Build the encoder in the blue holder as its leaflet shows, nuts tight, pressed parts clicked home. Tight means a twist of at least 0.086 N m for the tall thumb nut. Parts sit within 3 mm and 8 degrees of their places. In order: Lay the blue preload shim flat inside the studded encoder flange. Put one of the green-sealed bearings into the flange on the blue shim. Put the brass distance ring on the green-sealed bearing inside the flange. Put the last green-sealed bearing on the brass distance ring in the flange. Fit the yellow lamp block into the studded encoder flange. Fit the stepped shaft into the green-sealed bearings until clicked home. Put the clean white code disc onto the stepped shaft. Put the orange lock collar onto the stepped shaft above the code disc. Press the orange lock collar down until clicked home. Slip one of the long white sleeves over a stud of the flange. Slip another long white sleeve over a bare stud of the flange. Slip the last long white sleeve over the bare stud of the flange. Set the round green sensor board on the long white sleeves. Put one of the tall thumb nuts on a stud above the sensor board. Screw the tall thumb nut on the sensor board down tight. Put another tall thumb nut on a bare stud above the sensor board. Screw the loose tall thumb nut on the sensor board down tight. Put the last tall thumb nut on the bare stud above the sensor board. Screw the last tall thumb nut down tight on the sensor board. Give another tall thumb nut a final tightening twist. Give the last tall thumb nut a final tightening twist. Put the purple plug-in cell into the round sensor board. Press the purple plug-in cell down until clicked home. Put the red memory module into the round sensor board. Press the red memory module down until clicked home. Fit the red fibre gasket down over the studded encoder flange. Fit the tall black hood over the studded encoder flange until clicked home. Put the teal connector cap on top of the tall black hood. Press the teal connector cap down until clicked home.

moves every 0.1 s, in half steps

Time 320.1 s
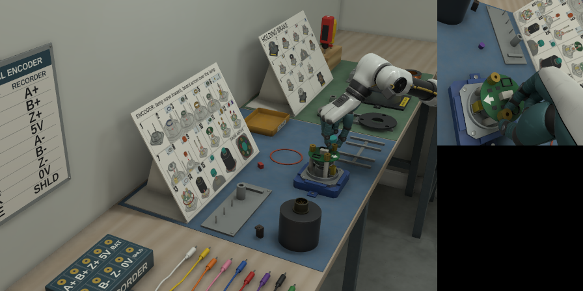C527 R576671581500600500403500476002t514535624i515561625m506544565r491541557l479541552e672648611

R501496497502612499500r499501499l500501499
R501496497502614499500
R501496497502618499500
R501496497503618501500r500502499
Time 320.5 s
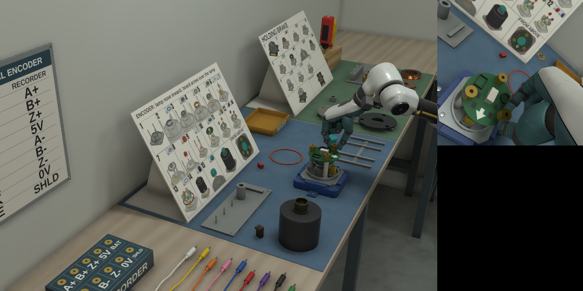C527 R577671581500600499415501553003t515535624i516560625m506545563r490542557l478542551e670653585

R501494497504608500500
R501494497503590498500
R499494498502552499500
R499494498502520499500
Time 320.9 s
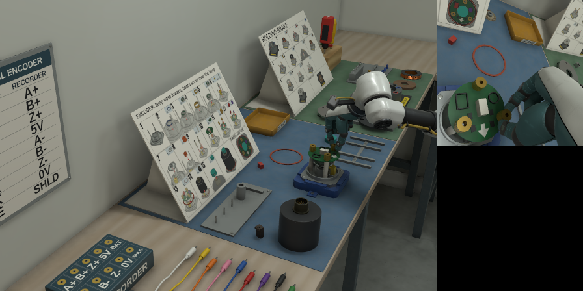C527 R577671581500600500462500592003t514534624i516560625m506545563r490543556l478542551e662648572

hold
hold
R500494500500498500500t503513496i502490497
R500492500500490500500t501504499i501497499
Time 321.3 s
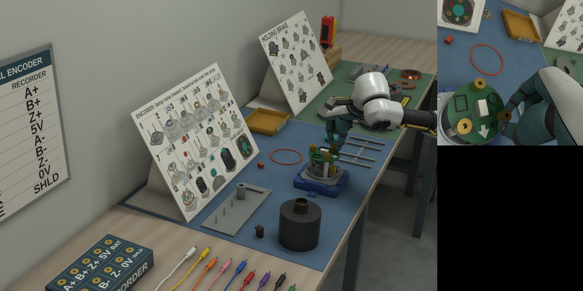C527 R577671581500600500463500593003t514534624i516560625m506544563r490543556l478542551e661648572

R500488500500462500500t500499500i500501500
R502488499500434500500t500497500i500503500
R502490499500410500500
R503494501500396500500
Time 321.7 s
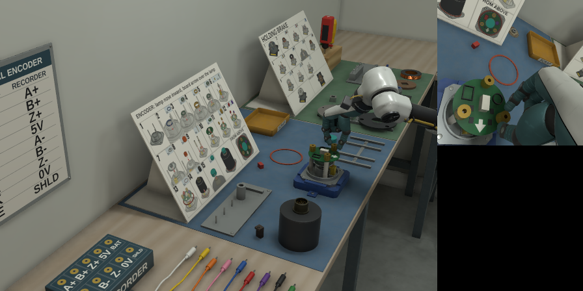C527 R576670581500600500429501570008t514531624i516563625m506544563r490543556l478542551e667652579

R503494501501390502500i500499500
R503496498501388502500
R503498498500392500500t500498500i499500500m500500502r500499501l500499501
R502498499499392498500i499501500m500500504r500498503
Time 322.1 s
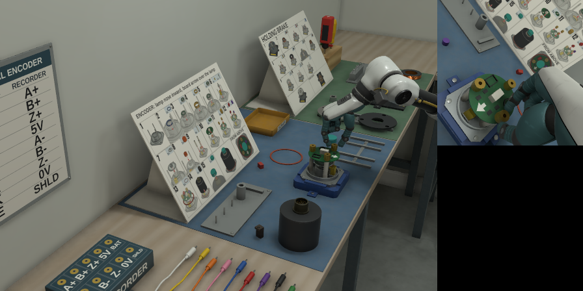C527 R576670581500600501400500509008t514531624i516562625m506544563r490543556l478542551e672651602

R501498497499394498500r500498503l500499501
R501496497497396499500m500501504r500498503l500500502
R502498499497396499500t501500500i500501500m500501504r500498503l501499505
R502496499497396499500r500498503
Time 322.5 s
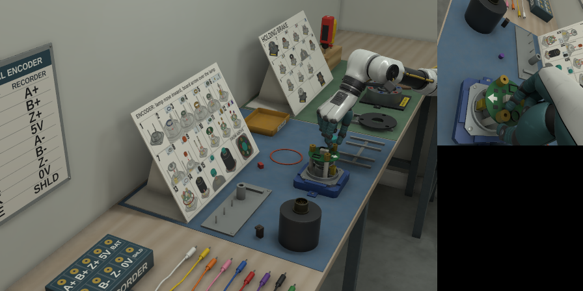C527 R576670581500600501421501438011t514529624i515564625m506545567r490540560l478541553e667640622

R499498498499396498500r500500502l500500503
R499498498499396498500m500500502r500500502l500500502
R501500497497402499500r500500502
R501502497498412501500m500500502r500500502
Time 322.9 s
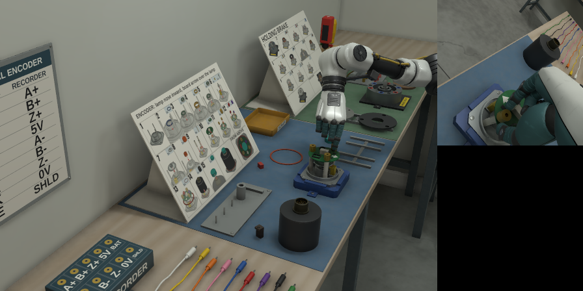C527 R576671581500600500492500400011t515529624i515565625m507545571r490539563l478540558e653634617

R502502496500438500500m500500502r500500502l500500501
R503498498500472500500
Rr500501501
R504496502502500499500m500499501r500501501l501499501
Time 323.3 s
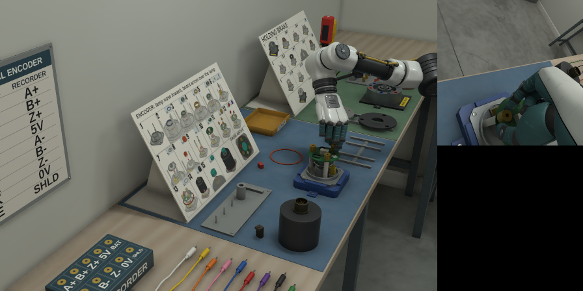C527 R576671581500600500520500402011t515529624i515565625m507545573r490539565l478540559e646632610

hold
R501496497500500500500
Rt500505500i500496500m500500501
hold
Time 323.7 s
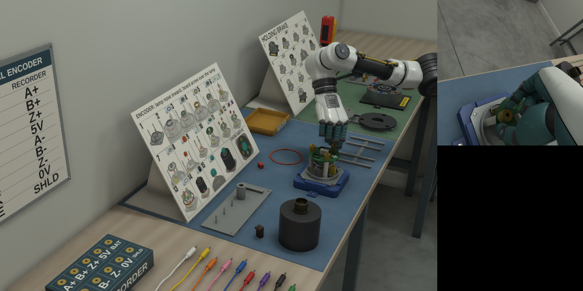C527 R576671581500600500520500402010t515530624i515564625m507544573r490540566l479539560e646632609

R503496498500502500500t500505500i500496500
R503496498500504500500t500501500i500499500
R504498500500508500500t501506498i501494498m500500499r500500499l500500499
R504498500500520500500t501513496i502488496m500500497r500500497l500500497
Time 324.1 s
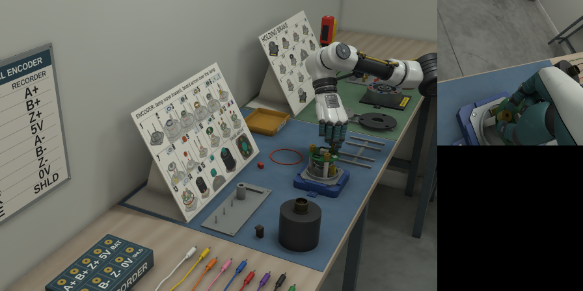C527 R576671581500600500517500401005t515533624i515562625m507544574r490540566l479539559e647632610

R503498498501538502500t502516494i503485494l501500497
R502496499501562502500m500500497r500500497
R503496501500582500500t502516494i502485495m500500497r500500497l501501497
R504496500500596500500m500500497
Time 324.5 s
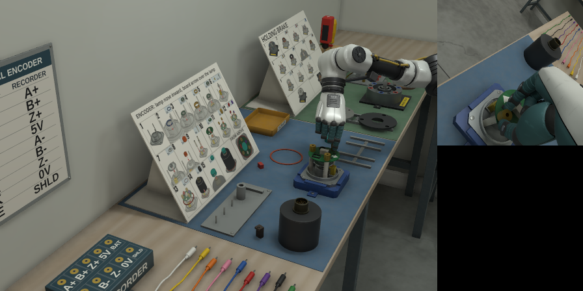C527 R576671581500600500476501403003t515535624i516561625m507544570r490540562l479539556e656635619

R504496500500602500500t503515495m500500497r500500497l500500498
R503496498501604502500m500500497r500500497l500500498
R501496497501604502500
R501496497501606502500m500500497r500501498l500501498
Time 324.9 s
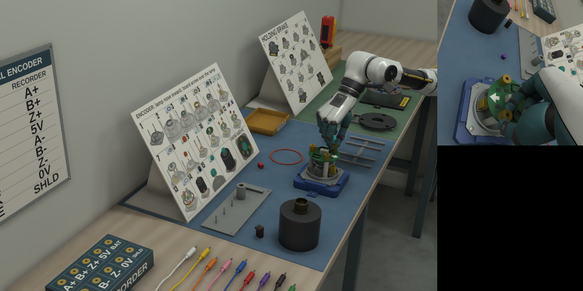C527 R576671581500600500417500444003t515535624i516561625m507544567r491540558l479540553e669642620

R502496499500606500500
R502496499500608500500m500500497r499501499
R502498499502612499500
R502498496502616499500m500501498r499501499l500501499
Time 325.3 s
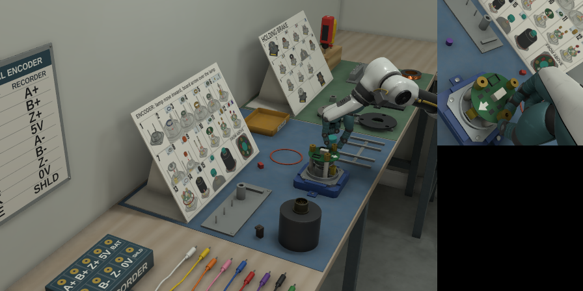C527 R576671581500600499400500506003t516534624i516560625m507544564r490541557l479540552e673652597

R502496496503618498500
R501496497503616498500
R501496497503604498500t501516495r500502499
R501496497502586499500
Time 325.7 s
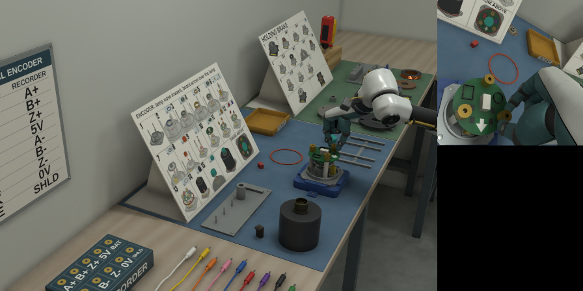C527 R576671581499600499437500578004t516534624i516560625m507545562r490542556l478541551e665650575

R503496498502550499500
hold
hold
Ri502487495
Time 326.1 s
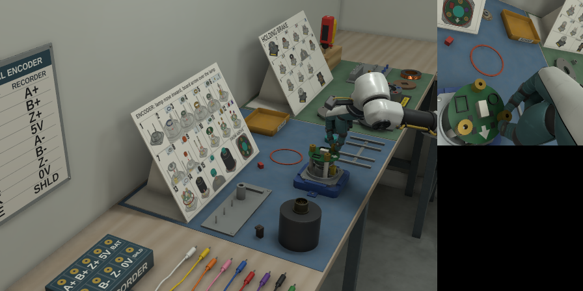C527 R576671581500600500463500593004t514534624i516560625m507545562r490543556l478541551e661648572

R502494499500498500500t501508498i501494498
R502492499500490500500t499500500i500501500
R502490499500462500500t500497500i500502500
R502488499500432500500t500497500i500503500
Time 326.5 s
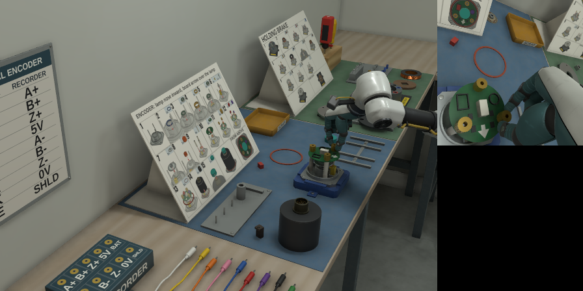C527 R576671581500600500453500588007t514532625i516562625m507545562r490543556l478541551e663649573

R504492500500410500500
R503494501500398500500i500501500
R503496501500390500500t500499500m500499503r500498502l500499501
R502496499498390501500m500498507r500499504l500499503
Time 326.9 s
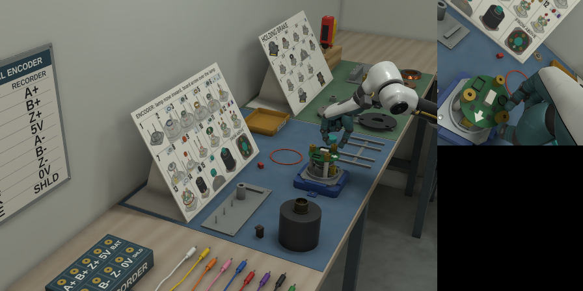C527 R576670581500600501407500537009t514530624i516563625m507545563r490543556l478541551e671653589

R501498497498392501500t501499500i500501500m499499507r500497504l501497504
R501498497500394500500m499500503r500499506l501499505
R502498496499394498500m500500502r500499503
R502496496497396499500i499500500m500500502r500500502l500500502
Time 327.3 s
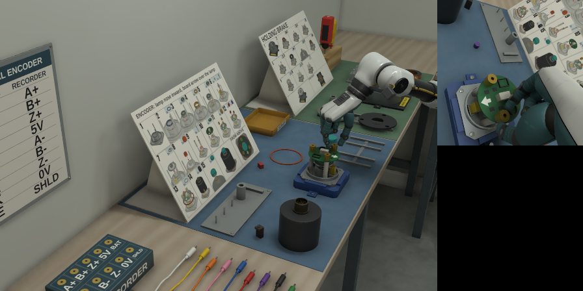C527 R576670581500600501407501463010t515529624i516565625m506544569r490540563l479539557e671646614

R502496499497394499500r500500502l500500502
R500496500497394499500m500500502
R499496498499396498500m500500502r500500502
R499498498499396498500m500500502r500500502l500500501
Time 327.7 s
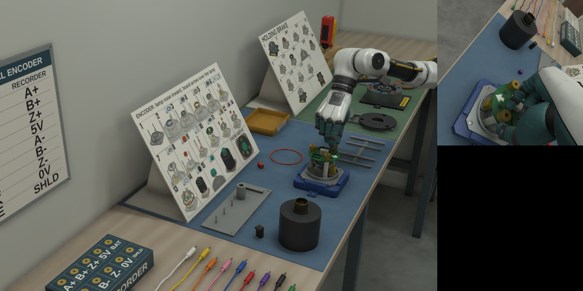C527 R576670581500600501458501409010t515529624i515565625m507543571r490540565l478539558e660636622

R501500497497402499500m500500502
R501502497497412499500m500500502
R502502496500438500500
R502498496500472500500
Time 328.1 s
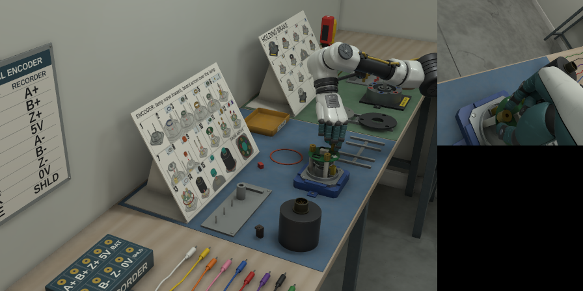C527 R576671581500600500517500401010t515529624i515565625m507543574r490540566l478539559e647632610

hold
hold
hold
hold
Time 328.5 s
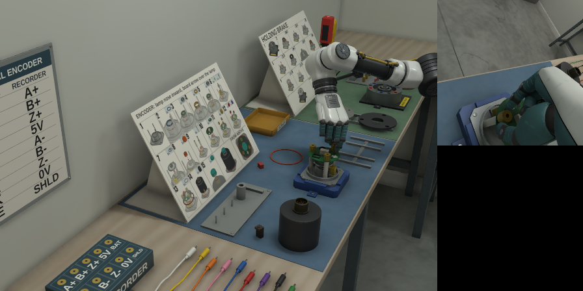C527 R576671581500600500520500402010t515529624i515565625m507543574r490540566l478539559e646632609

Rt500501500
Rt500505500i501496500
R502496499500502500500
R503496501500504500500t500505500
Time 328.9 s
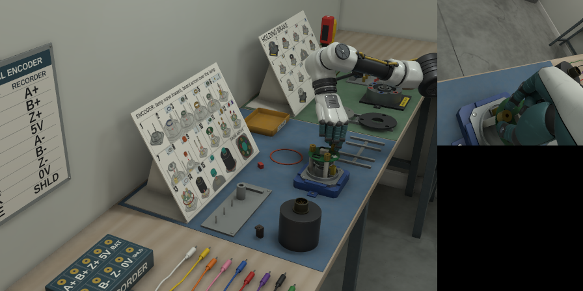C527 R576671581500600500519500402006t515532625i516562625m507543574r490540566l478539559e646632609

R504498500500506500500t500499500i500498500
R503498498501518502500t500506498i500494498r500500499
R503498498500536500500t501512496i501488496m500500497r500500497l501501498
R503496501500560500500t502518494i503484494
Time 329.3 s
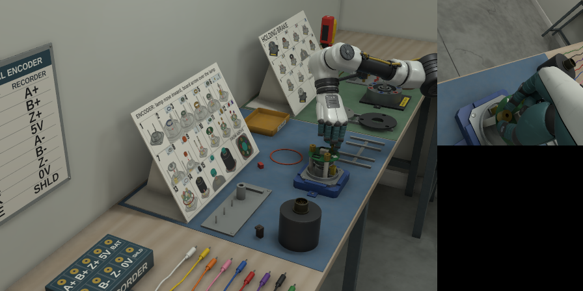C527 R576671581500600500506500400004t515533624i516560625m507543573r490540565l478539559e649633613

R503496501500580500500i502486495m500500497r500500497l501501497
R504496500501594502500i502485495m500500497r500500497
R504496500501602502500m500500497l500500498
R502496499500604500500m500500497r500500497l500500498
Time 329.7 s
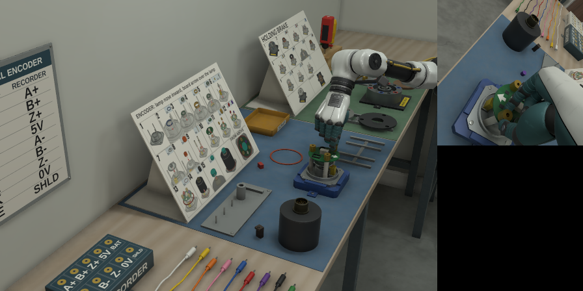C527 R576671581500600501445501416002t514535624i515561625m507543569r490540561l479540556e663637623

R502496499500606500500
R501496497501606502500t503515495m500500497r500501497l500501498
R501496497501604502500
R502496499500606500500m500500497r500501498l500501498
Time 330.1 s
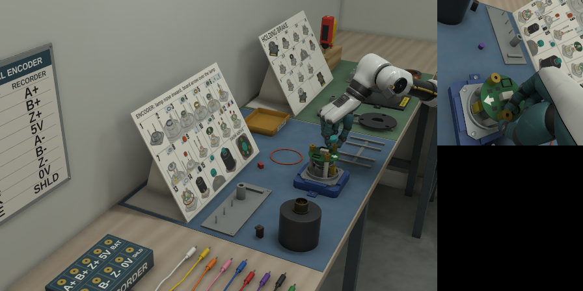C527 R576671581500600500406500467003t514535624i516561625m507544566r490541559l478541553e672648610

R502496499502610499500
R502496499502616499500m500501498r500501498l500501498
R501496497502618499500
R501496497502618499500
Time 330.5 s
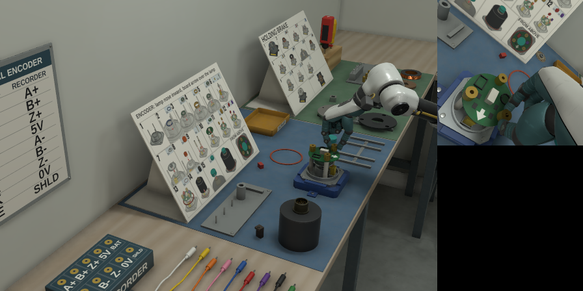C527 R577671581500600499416500554003t515534624i516560625m507544564r490542556l478542551e670653584

R501496497503606498500
R502496499503588498500
R502496499502552499500
hold
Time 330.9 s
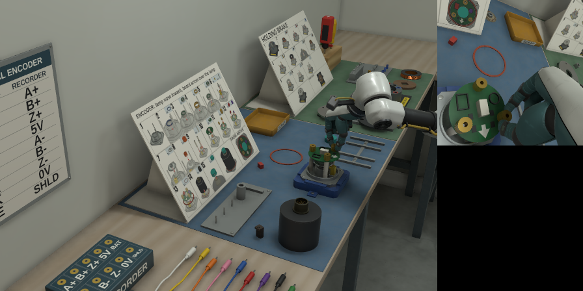C527 R576671581500600500462500592003t514534624i516560625m507545563r490542556l478542551e662648572

hold
hold
R502494499500498500500t502508498i501493498
R502492499500490500500t499500500i500500501
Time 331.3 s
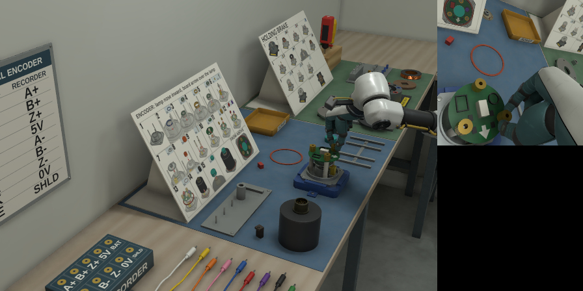C527 R576671581500600500463500593004t514534624i516560625m507545563r490542556l478542551e661648572

R502490499500462500500t500498500i500502500
R503488501500434500500t500497500i500503500
R504492500500410500500i500502499
R503494501500396500500
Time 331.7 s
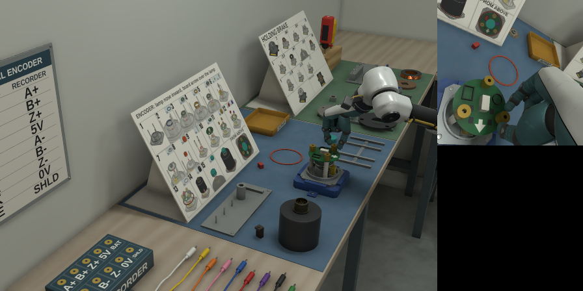C527 R576670581500600500435500576008t514531624i516563625m507545563r490542556l478542551e667652579

R503496501500392500500t501499500m500500502r500499502l500499502
R502496499500390500500t501499500m500497504r500499503l500499503
R501498497498390501500i500501501m500499507r500499507l501498506
R501498497498394501500m499500504l500499503
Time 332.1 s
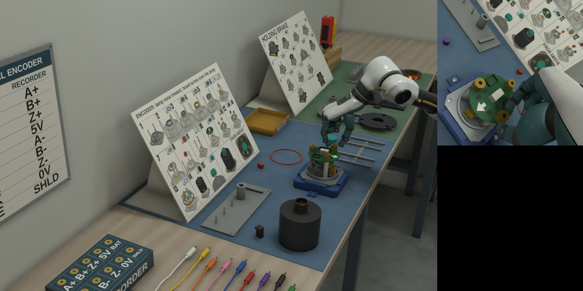C527 R576670581500600501400500499009t515529624i515564625m507542567r490541560l478541554e672651602

R502498496499396498500t500499500m499500503l501498503
R502496496499394498500m500500502r500499503l501499503
R501496497497396499500m500500502r500500502l501499503
R500496500497396499500m500500502r500500502
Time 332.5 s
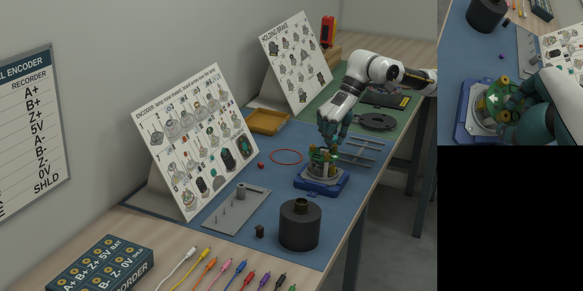C527 R576670581500600501428501431010t515529624i516565626m506543571r490540565l479539558e666640622

R500498500499396498500m500500502l500500501
R499498498499394498500m500500502
R500500496497402499500
R501502497497412499500m500501502
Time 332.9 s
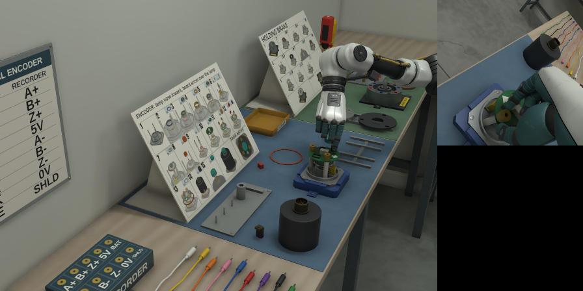C527 R576671581500600501484501401010t515529624i516565626m506543573r490540566l479539559e653634616

R503502498499438498500
R503498498500470500500
hold
hold
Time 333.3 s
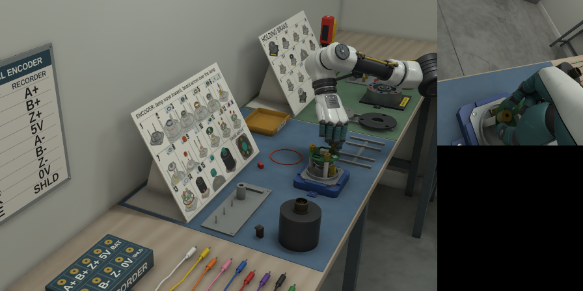C527 R576671581500600500521500402011t515529624i516565626m506544574r490540566l479539559e646632609

hold
R502496499502502499500t500505500i500493500
R502496499502504499500
R503496498500504500500t500505500
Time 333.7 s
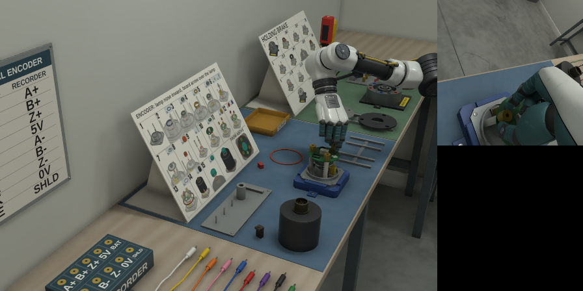C527 R576671581500600500519500402006t515532625i515562627m506544574r490540566l479539559e646632609

R503498501500508500500t501501499i501495498
R503498501500520500500t501508497i502489496m500500498r500500499l500500499
R503498501500536500500t502514495i503483494m500500497r500500497l500500497
R503496501501560502500t502516495i503481493m500500497l501500497
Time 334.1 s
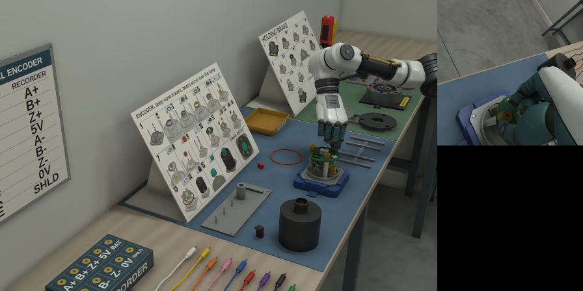C527 R576671581500600500510500400004t515533624i516560626m507544573r490540565l479539559e649633613

R503496501501580502500m500500497r500500497
R504496502501596502500m500500497r500500497l501501498
R504496502500602500500m500500497l500500498
R503496501500606500500m500500497r499500497l500500498
